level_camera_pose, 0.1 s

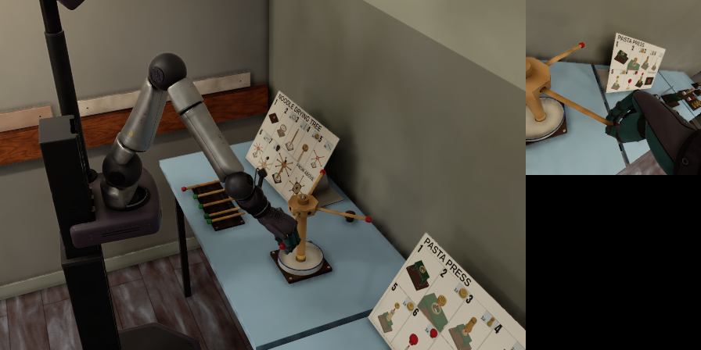R 57 1112 1338, 6 98 16, 94 0 -33, 7, tips 14 36 126, 22 56 126, 4 61 125, -11 62 122, -28 66 109. Base. Camera 2115, 0 55 83, 100 0 0
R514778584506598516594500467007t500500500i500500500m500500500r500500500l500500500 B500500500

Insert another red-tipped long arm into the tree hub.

R514778584506599516594500466003t499494500i500504500m500506500r499506500
